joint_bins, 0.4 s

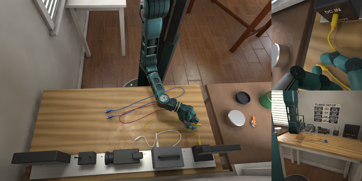R joints -45 0 94 90 -48 87, 283 434 91, 1 79 -61, 11 -61 -78, 24, tips 0 29 106, 14 8 152, -14 8 152. Torso joints 725. Base. Camera 678 224 967, -42 -20 -89, -49 87 3

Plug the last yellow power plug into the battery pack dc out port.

134 167 97 83 44 158 41 128 128 128 128 128 128 128 128 128 128 128 128 128
